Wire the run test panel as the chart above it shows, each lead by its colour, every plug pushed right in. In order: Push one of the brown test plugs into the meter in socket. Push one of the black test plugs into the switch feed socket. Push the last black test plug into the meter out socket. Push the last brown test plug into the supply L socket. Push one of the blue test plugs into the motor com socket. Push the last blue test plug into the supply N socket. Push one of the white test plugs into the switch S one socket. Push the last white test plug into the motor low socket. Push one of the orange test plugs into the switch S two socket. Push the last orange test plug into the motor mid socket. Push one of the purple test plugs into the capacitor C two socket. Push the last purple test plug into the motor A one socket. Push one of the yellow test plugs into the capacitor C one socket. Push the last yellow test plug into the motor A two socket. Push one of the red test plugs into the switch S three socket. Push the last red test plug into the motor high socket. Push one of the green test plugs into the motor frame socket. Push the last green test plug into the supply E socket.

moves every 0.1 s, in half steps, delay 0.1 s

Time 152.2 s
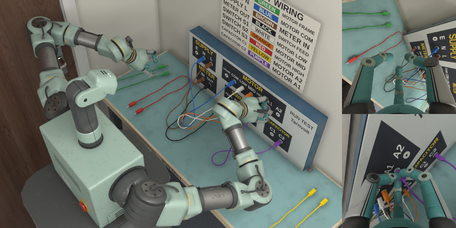C548 R578800526567555551456584467001t500497639i511503643m489503643e555791432 L473798585547576545555435553030t500523647i520489646m480489647e378742571

hold
hold
R506502499t500507496i482492489m518491489
R499502494t500499500i499500500m501500500
R495502491t500498500i501501500m499501500
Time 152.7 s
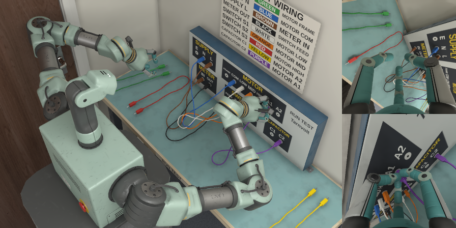C548 R578800526566555551456584467001t500497639i512503643m489503643e555791431 L473798585547576544555435553030t500523647i520489646m480489647e378742571

R490498487t500497500i502501500m498501500
R475486467t500497500i502502500m498502500
R462472442t500497500i502502500m497502500
R471470401502500497500m498502500
